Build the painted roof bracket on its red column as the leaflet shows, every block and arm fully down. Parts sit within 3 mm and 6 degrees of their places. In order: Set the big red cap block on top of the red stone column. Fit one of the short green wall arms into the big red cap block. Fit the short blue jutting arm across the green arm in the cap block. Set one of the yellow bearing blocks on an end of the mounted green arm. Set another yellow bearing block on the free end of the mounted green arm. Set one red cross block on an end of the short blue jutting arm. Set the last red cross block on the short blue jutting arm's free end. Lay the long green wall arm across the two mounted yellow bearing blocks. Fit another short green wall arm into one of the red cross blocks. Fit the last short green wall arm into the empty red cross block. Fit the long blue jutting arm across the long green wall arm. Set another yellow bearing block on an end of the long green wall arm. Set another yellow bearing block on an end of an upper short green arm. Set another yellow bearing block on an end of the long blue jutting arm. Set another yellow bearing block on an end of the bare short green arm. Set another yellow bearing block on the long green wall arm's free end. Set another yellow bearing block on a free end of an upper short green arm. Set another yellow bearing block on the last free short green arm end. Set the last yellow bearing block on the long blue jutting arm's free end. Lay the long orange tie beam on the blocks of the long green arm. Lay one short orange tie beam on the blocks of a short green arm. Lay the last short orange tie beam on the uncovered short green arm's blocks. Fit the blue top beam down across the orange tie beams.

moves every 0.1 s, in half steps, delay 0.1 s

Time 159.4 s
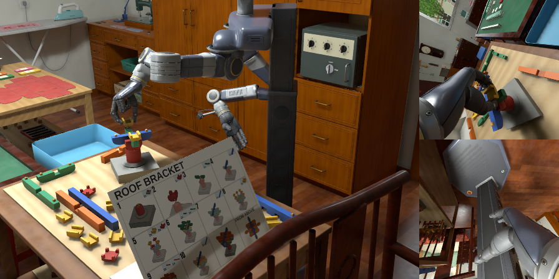C523 R522712734527513405535591522096t515488623i521606624m504606625r487607622l472604602e574668759 L420655653510594468593503537031t514477625i524432626m506431625r490458556l478458551e463595605

L502512500500498500500
L502512500
L502510502
L502506502
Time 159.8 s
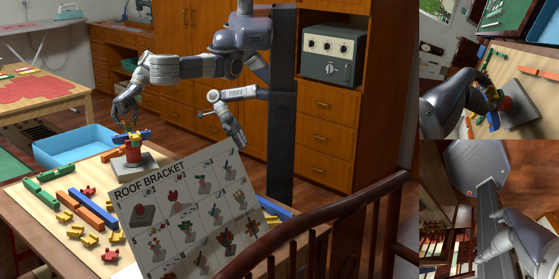C523 R522712734527513405535591522096t515488623i521606624m504606625r487607622l472604602e574668759 L420658653511594469592502539031t515478624i524432626m506431625r490458556l478458551e462597605

hold
L502500500
hold
hold
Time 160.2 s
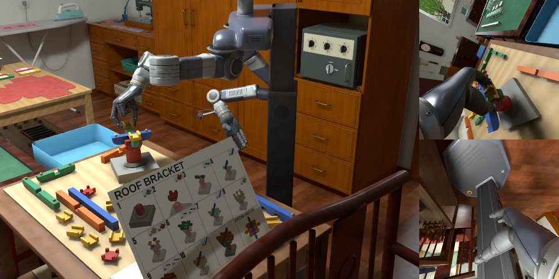C523 R522712734527513405535591522096t515488623i521606624m504606625r487607622l472604602e574668759 L420659653511594469592502539031t515478624i524432626m506431625r490458556l478458551e462597605

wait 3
L504500500
hold
hold
Lt501488498i499507499m500504499
Lt500496500i500502500m500501500
Lt500501500i500499500m500499500
Lt500502500i500498500m500498500
Lt500503500i500497500m500497500
